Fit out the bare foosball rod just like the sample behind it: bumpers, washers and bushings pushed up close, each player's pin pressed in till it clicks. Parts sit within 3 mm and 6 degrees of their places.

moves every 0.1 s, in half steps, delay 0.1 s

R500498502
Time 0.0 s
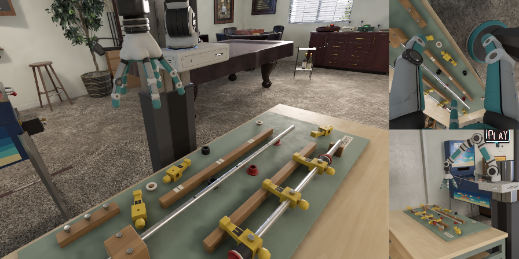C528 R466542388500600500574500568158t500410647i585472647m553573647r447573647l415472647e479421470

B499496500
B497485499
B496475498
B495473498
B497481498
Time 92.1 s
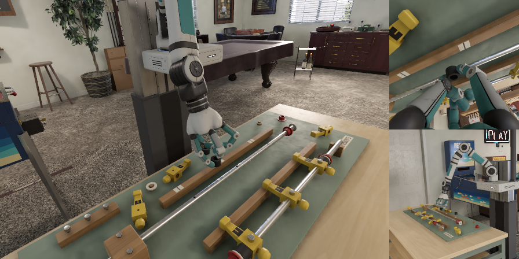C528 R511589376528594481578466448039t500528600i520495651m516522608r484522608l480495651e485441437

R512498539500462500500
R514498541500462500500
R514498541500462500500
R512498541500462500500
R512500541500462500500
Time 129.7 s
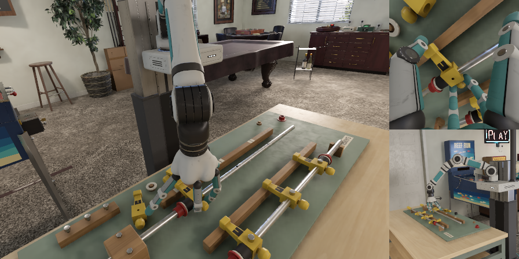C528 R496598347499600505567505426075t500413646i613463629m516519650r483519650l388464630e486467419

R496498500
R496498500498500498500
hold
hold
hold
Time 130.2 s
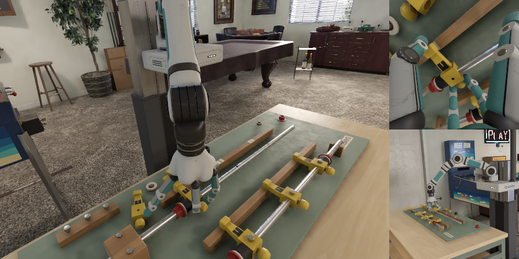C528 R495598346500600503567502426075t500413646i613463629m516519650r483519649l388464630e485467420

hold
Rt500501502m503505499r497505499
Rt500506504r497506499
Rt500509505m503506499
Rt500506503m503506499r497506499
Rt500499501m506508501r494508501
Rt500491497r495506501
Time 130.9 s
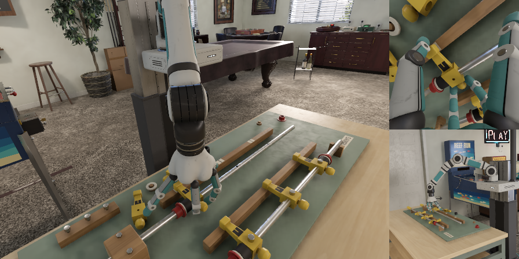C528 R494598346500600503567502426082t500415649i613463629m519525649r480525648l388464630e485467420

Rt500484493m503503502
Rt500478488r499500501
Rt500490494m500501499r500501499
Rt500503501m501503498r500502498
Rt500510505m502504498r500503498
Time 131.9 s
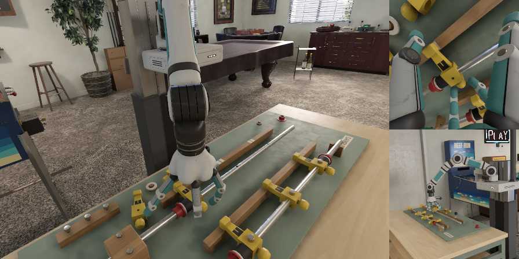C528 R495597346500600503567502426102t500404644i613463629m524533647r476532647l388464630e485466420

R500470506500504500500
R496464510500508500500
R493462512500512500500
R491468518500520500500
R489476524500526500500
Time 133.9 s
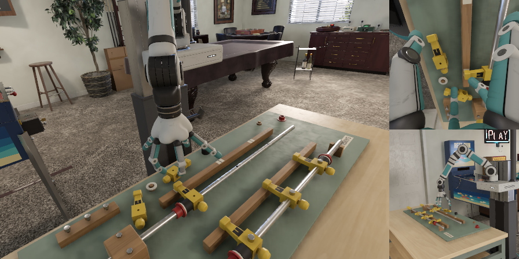C528 R482588371501600501469501405103t500404644i613463629m524533647r476533647l388464630e478445433

R487516531498534500500
R487518527500530500500
R489518522500524500500
R491516516500516500500
R496512510500510500500
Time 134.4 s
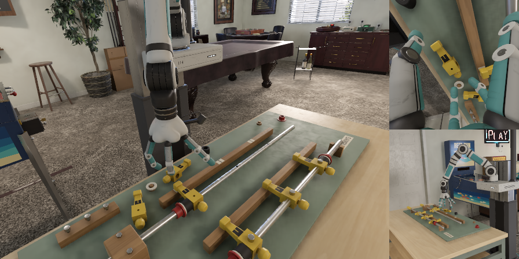C528 R478593377500600500443500418103t500404644i613463629m524533647r476533647l388464630e477444433

R498504506
hold
hold
hold
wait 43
R500506502
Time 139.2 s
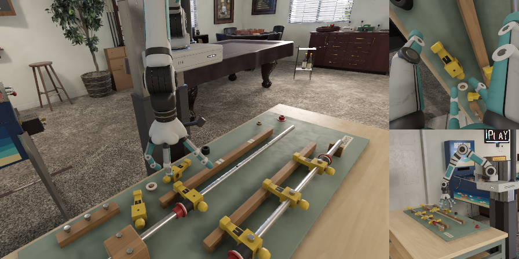C528 R478594378500600500439500421103t500404644i613463629m524533647r476533647l388464630e476445433

R500512502500502500500
R500520502
R498526502
R498528502
R500524502
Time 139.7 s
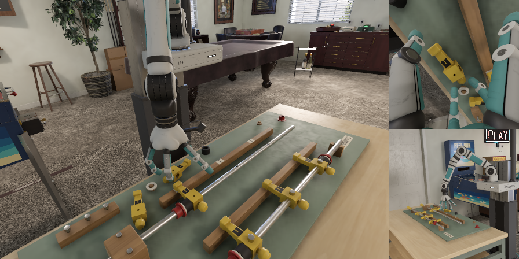C528 R477599378500600500438500421103t500404644i613463629m524533647r476533647l388464630e476448430

R500516502498502500500
R500510502
R500504502500500500500
hold
hold
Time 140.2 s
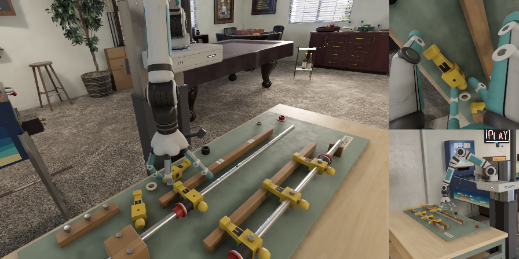C528 R478603378500600500438500422103t500404644i613463629m524533647r476533647l388464630e476451428

hold
Rt500512503m496495502r504495502
hold
Rt500511502
Rt500505500m496495501r504495501
Rm496495501r503495501
Rm496495501r504494501
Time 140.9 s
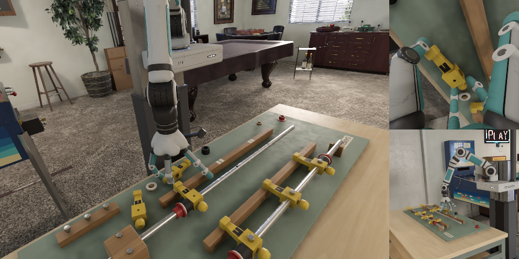C528 R478603378500600500438500421085t500417647i613463629m520528649r480528649l388464630e477451428

Rm495493499r505493499
Rm494492498r506492498
Rt500497500m494492498r507491497
Rt500496500m493493498r508491496
Rm492493498
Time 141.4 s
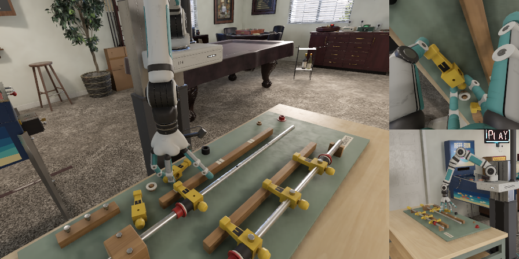C528 R478603378500600500438500421076t500415646i613463629m517521650r484521650l388464630e477451428

Rt500499501m492496497r507495497
Rt500503502m492498498r507497498
Rt500506503r507498498
hold
R498496502
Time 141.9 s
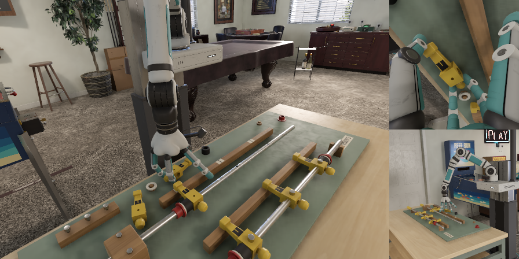C528 R478603378500600500438500422075t500411646i613463629m516518650r483518649l388464630e477451428

R498494502t500507499
R500488502t500503497
R502480504t500501496m493496497
R504472506500498500500t500504498r507496497
R512466507500496500500t500504502
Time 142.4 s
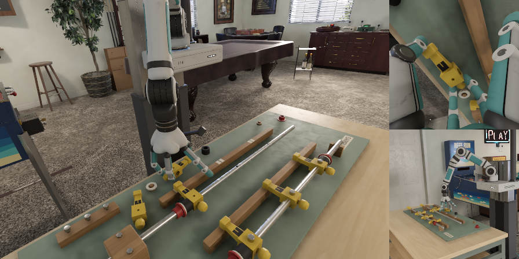C528 R478601379500600500438500421075t500413643i613463629m516519650r483519650l388464630e477449429

R527466513500492500500t500510506m493497498
R543468524500486500500
R560474535502480500500
R576480542502474500500t500501501m493495497
R590486548502470500500t500499501m493494497r507493497
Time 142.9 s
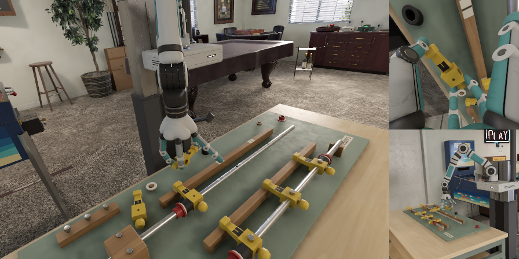C528 R487593383500600500446500416075t500416646i613463629m515521651r483520650l388464630e482443435

R598490550502468500500t500498500
R600492553502466498500t500499500r507495497
R600490553502466498500t500502500m493497497
R600490555502466498500t500504500r507497497
R600490553502466498500
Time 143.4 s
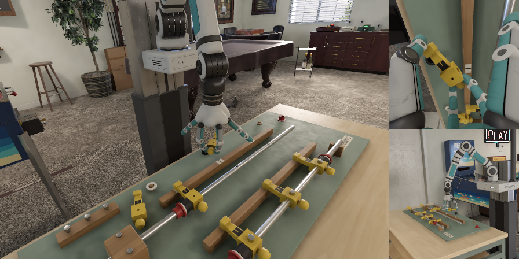C528 R512590396499600502474501404075t500411646i613463629m515518650r483518649l388464630e496439442

R600492553502466500500
R600492553502468500500
R600492553502468498500
R600492553502466498500
R600492551502466498500
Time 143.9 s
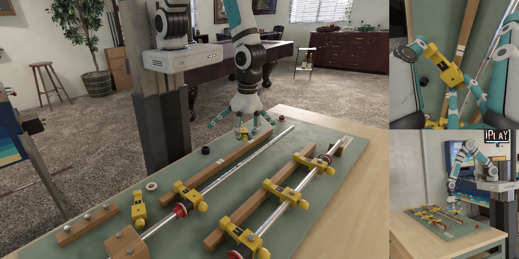C528 R540588411498600502505502400075t500412645i613463629m515518650r483518649l388464630e511438451

R598492550504466498500
R598494550504466498500
R598496552502466498500
R598500552502468498500
R598502550502468498500
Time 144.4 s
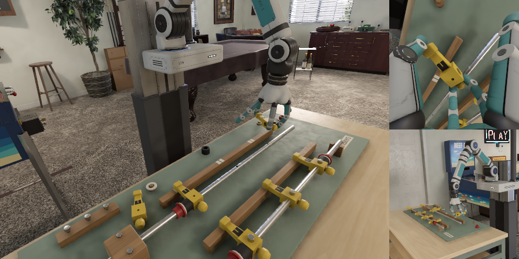C528 R567587425497600504536504407075t500412645i613463629m515518650r483518649l388464630e524441459

R594512548502468498500
R588520546502470498500
R574526537502474500500
R559530529502478500500
R539530520502484498500
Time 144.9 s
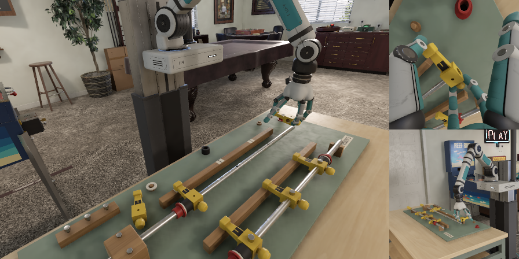C528 R591592437496600504560506420075t500412645i613463629m515518650r483518649l388464630e538450466

R521526513502490498500
R508518504500494498500
R500508498
hold
hold
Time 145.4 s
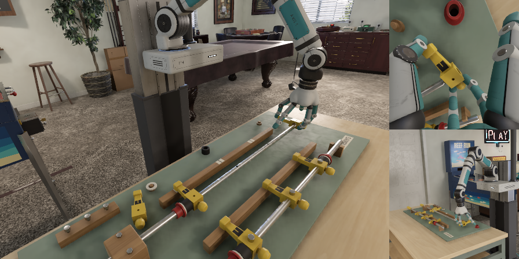C528 R597598440496600504567506426075t500412645i613463629m515518650r483518649l388464630e543456466

R498498500
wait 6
R494498498
hold
hold
hold
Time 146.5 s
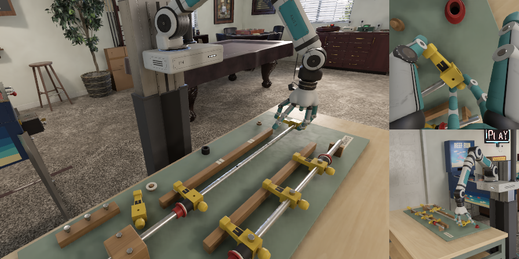C528 R597598439496600504567506426075t500412645i613463629m515518650r483518649l388464630e542456466

R498498500502500498500
R498498498508502492500
R496498496513502489500
R494498494515502487500
R492500494513502489500
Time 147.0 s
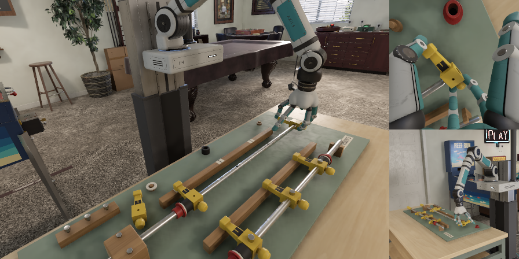C528 R597598439502599511567507426075t500412645i613463629m515518650r483518649l388464630e541456464

R492500494
R490498494
R490498494
R490498494
R490498494
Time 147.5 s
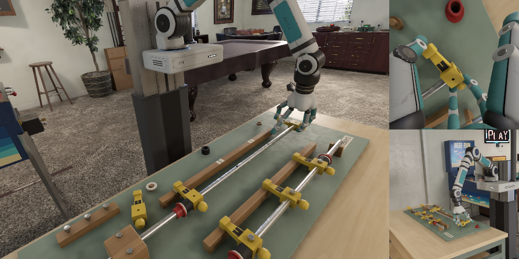C528 R596598437505599515567508426075t500412645i613463629m515518650r483518649l388464630e539455461

R490496494
R490498494
R490498494
R492498496
R494496498
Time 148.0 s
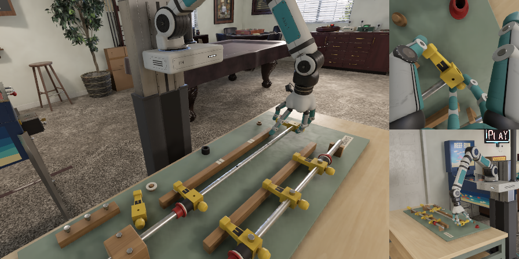C528 R594598436505599515567508426075t500412645i613463629m515518650r483518649l388464630e538455460

R496498500
hold
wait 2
R490498494
R479498483
R465498470
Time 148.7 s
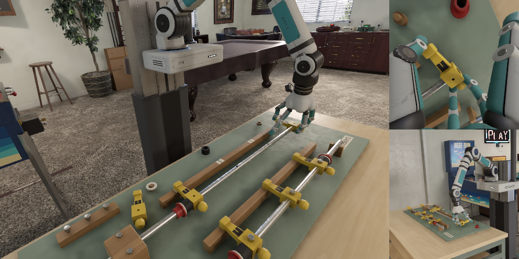C528 R593599435505599515567508426075t500412645i613463629m515518650r483518649l388464630e538455459

R452498460
R440496449
R433496441
R429498439
R429498439
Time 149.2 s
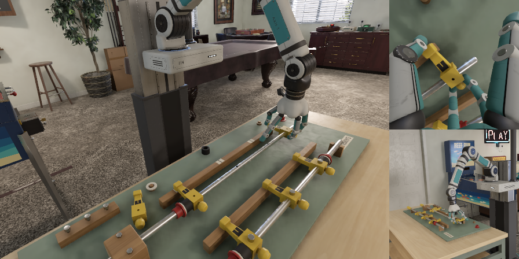C528 R580598423506599515567508426075t500412645i613463629m515518650r483518649l388464630e531453452

R429498439
R429498439
R429498439
R429498439
R429498437
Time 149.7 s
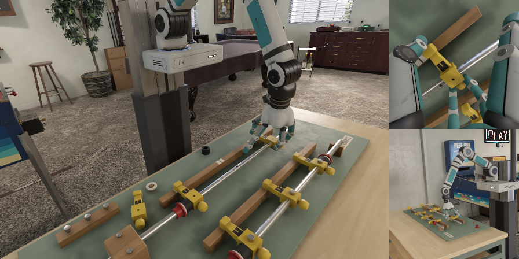C528 R562598407506599515567508426075t500412645i613463629m515519650r483518649l388464630e521453443

R429498437
R429498439
R431498439
R431498439
R431498441
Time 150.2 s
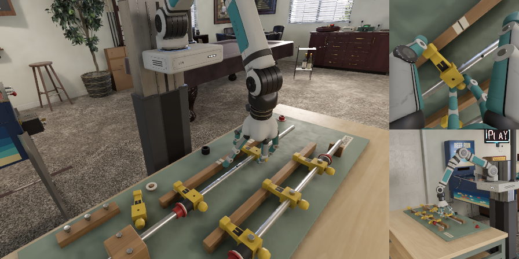C528 R543598390506599515567508426075t500412645i613463629m515518650r483518649l388464630e511455434

R438498447
R448498456
R461498468
R475498479
R488498491
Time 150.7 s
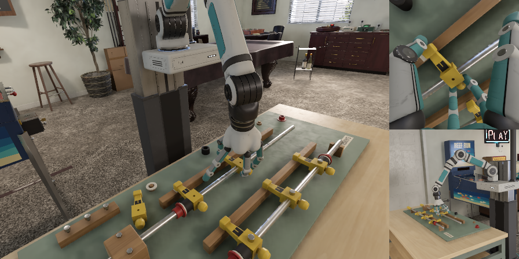C528 R529598376506599515567508426075t500412645i613463629m515518650r483518649l388464630e502458428

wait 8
R500498502
hold
hold
hold
R498498500498500498500
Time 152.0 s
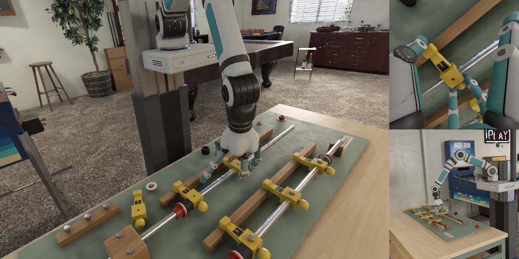C528 R527598375505599515567508426075t500412645i613463629m515518650r483518649l388464630e501459428

R496498500496500498500
R494498500496500498500
R494498500496500498500
R496498500496500498500
hold
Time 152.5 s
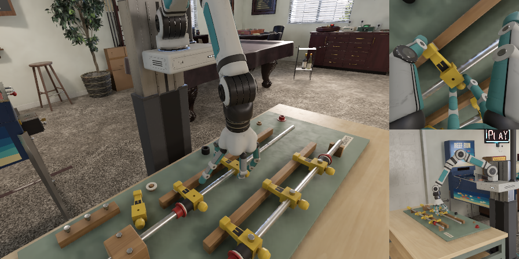C528 R527598375507599512567504426075t500412645i613463629m515518650r483518649l388464630e501457428

hold
hold
Rt500501502m504505499r496505499
Rt500507504r497505499
Rt500510505m503505499r497505499
Rt500509505m504507500r496506500
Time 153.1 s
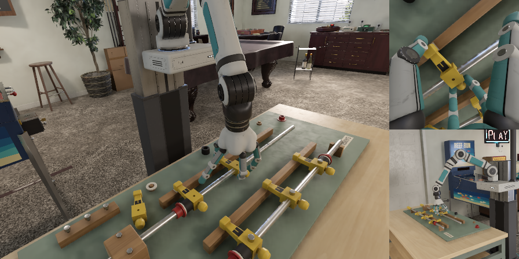C528 R526598375508599512567504426080t500414647i613463629m518522649r481522648l388464630e500457428

Rt500505503m506509501r494508501
R502500498t500499501
Rt500489496m503504501
Rt500482491m501501501
Rt500478488
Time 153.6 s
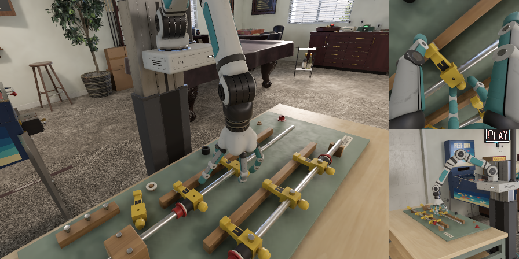C528 R527598374507599512567504426097t500407646i613463629m524531650r475530649l388464630e500457428

Rt500489493m500501499r500501499
Rt500504502m500502498r501502499
Rt500512506m501503498
Rt500510506m500502498r501502499
R500492502t500504503
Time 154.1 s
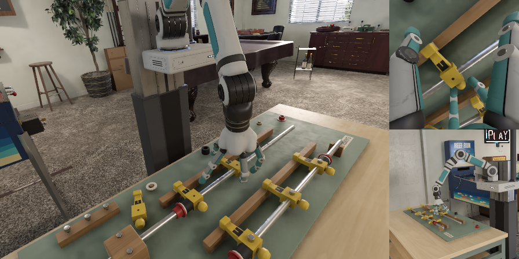C528 R527599375508599511567504426103t500401642i613463629m524533648r476531648l388464630e500457428

R500486502m500500499r500501499
R498474502
R498464502
R498450502t500501500
R500442502
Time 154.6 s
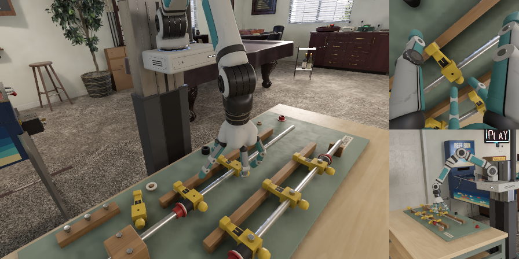C528 R527593375508599511567503426103t500403644i613463629m524533647r476532647l388464630e500454430

R500438500
R500444502
R498456502
R498470500
R498484500
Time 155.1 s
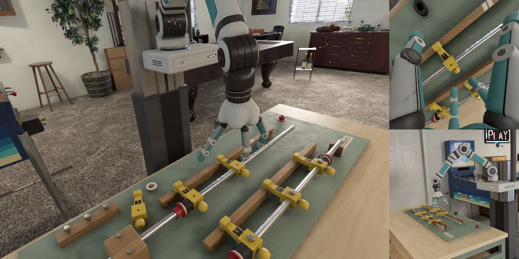C528 R527579375508599511567503426102t500404644i613463629m524533647r476532647l388464630e498446436

hold
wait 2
R500498502t500506503i496501504m500500501r501500501l504501503
Rt500534512i477509517m497497504r503497504l523509517
Rt500568511i453518526m494492507r507493507l553522526
Rt500592495i432526523m491489507r510490507l572530522
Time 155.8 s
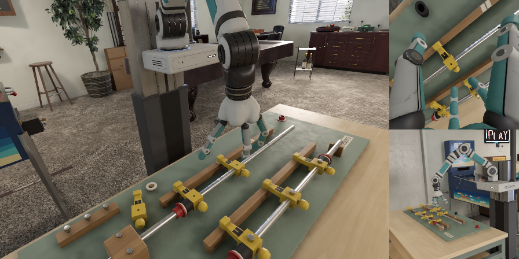C528 R527578375508599511567504426095t500413649i607465634m524533648r477533648l394466635e498445437

Rt500586477i437524512m492490504r510491504l565526510
Rt500555475i458516503r507493501
Rt500524485i479508499r503497500
Rt500505496i492503499m498497499r501498499l508503498
Rt500495504i488502491m496494492r504494492l508500492
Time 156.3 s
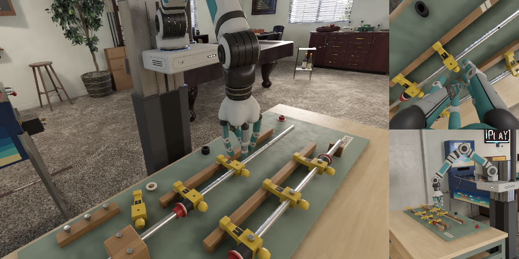C528 R527578375508599511567504426034t500521634i533494657m515522655r487523655l470497656e498445437

Rt500487509i490500475m495493476r501495476l507498477
Rt500483510i494498459m500499460r499497461l501494460
Rt500485509i505495461m505507462r495505462l495494465
Rt500488508i508496479m504509474r497507475l492495479
Rt500490505m502505492r499504489
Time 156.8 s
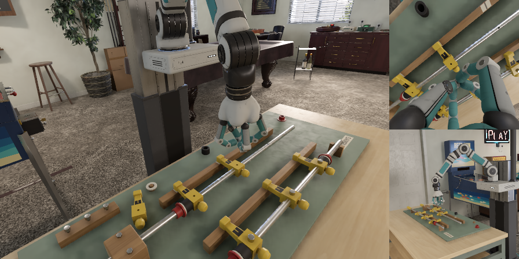C528 R527578375508599511567504426017t500510641i518494618m513515619r487516620l481494618e498445437

Ri504499497m502503497r498503497l496499497
Rt500496502l498499497
Rt500489504m496496502r503495502l499500497
Rt500488504m496496502r503495502
Rt500488504m497496502r503496502
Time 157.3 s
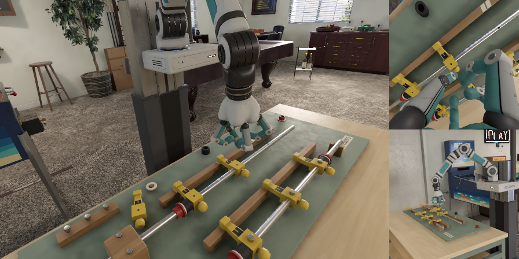C528 R527578375508599511567504426019t500498647i525492609m515521609r485520609l474492609e498445437

Rt500490502m497496502r503496502
Rt500479505r502497502
Rt500479505m499498503r502498503
Rt500477504m500499504r501500504
Rt500478502m500500504r500501504
